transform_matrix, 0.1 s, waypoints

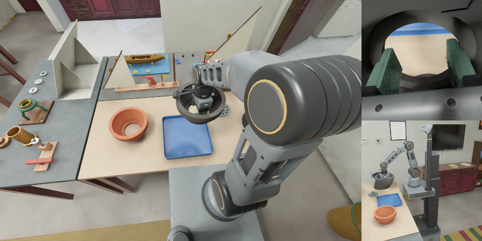R 401 47 219, 0 2 -100, 99 17 0, 60. Base. Head -5 57. Camera 17 160 738, 54 -5 -84, -8 -100 0
matrix: -0.169 0.986 0.000 0.401 0.985 0.169 0.024 0.047 0.024 0.004 -1.000 0.219; gripper: 0.060
base: 0.000 0.000 0.000
head: -0.084 0.996

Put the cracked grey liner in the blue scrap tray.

matrix: -0.173 0.985 -0.007 0.398 0.984 0.173 0.035 0.081 0.036 -0.001 -0.999 0.189; gripper: 0.069
